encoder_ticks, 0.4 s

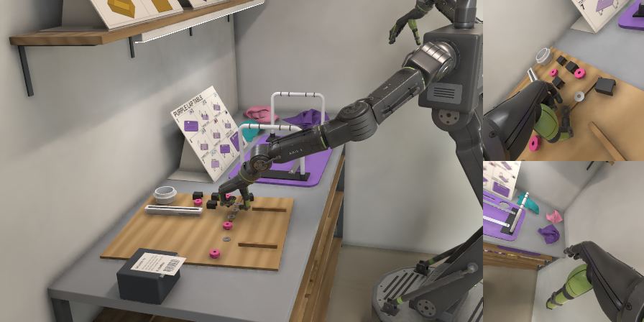R joints 51 79 -7 129 -94 103 -139, 353 -344 411, -1 0 -100, 100 -1 -1, 96, tips 15 -12 123, 21 106 124, 4 106 125, -13 107 122, -28 104 102. L joints 30 65 -40 44 97 -34 -27, 462 660 21, 1 0 -100, -97 -23 -1, 18, tips 17 -24 107, 17 -70 108, 6 -44 74, -10 -40 66, -21 -39 60. Torso joints 466. Base. Camera -486 1720 742, 61 -71 -36, -77 -64 -5
2627,2947,1970,3517,982,3217,466,96,15,-12,123,21,106,124,4,106,125,-13,107,122,-28,104,102,2386,2784,1592,2553,3149,1660,1739,18,17,-24,107,17,-70,108,6,-44,74,-10,-40,66,-21,-39,60,466,0,0,2048

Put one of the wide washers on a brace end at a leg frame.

2627,2948,1970,3518,982,3217,466,96,15,-12,123,21,106,124,4,106,125,-13,107,122,-28,104,102,2388,2766,1599,2526,3155,1662,1713,18,17,-23,107,17,-69,107,5,-44,74,-10,-40,67,-21,-39,61,466,0,0,2048
